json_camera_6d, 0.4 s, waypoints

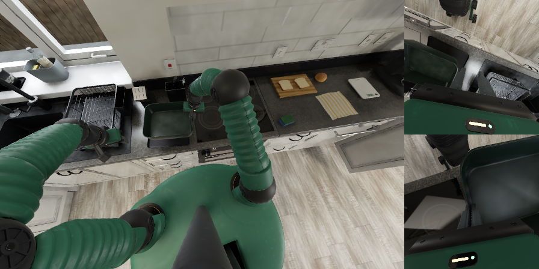R -64 -98 856, -14 42 90, -99 2 -17, 4. L -371 36 616, -8 17 98, -95 28 -13, 35. Base. Camera 1662, 0 -41 -91
{"right": {"position": [-0.064, -0.098, 0.856], "rotation": [0.088, 0.908, -0.411, -0.986, 0.020, -0.167], "gripper": 0.004}, "left": {"position": [-0.371, 0.036, 0.616], "rotation": [0.298, 0.945, -0.137, -0.951, 0.281, -0.130], "gripper": 0.035}, "base": [0.000, 0.000, 0.000]}

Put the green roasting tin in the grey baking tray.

{"right": {"position": [-0.100, -0.078, 0.898], "rotation": [0.076, 0.909, -0.409, -0.980, -0.008, -0.201], "gripper": 0.000}, "left": {"position": [-0.371, 0.037, 0.616], "rotation": [0.298, 0.945, -0.137, -0.951, 0.281, -0.129], "gripper": 0.035}, "base": [0.000, 0.000, 0.000]}
